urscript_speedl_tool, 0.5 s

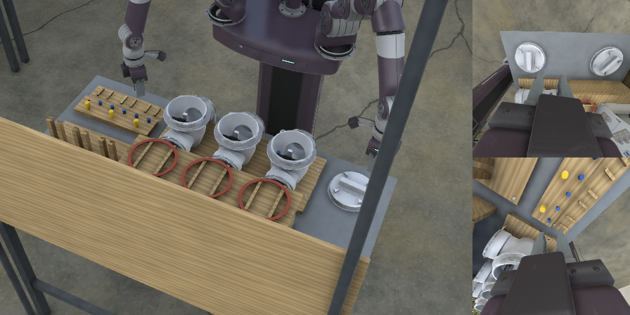R -285 1390 1494, 2 100 0, -37 0 93, 24. L 424 1277 1088, 0 100 0, -55 0 -83, 30. Base. Camera 1559, 2 76 65, 100 -3 0

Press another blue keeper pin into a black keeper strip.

speedl(in_tool([0.149, 0.171, 0.079, 0.01, -0.01, 0.02]), a=5) # right
rq_move(190) # right
speedl(in_tool([-0.001, 0.000, 0.000, 0.00, 0.00, 0.00]), a=5) # left
rq_move(174) # left
set_base([0.000, 0.000, 0.000])
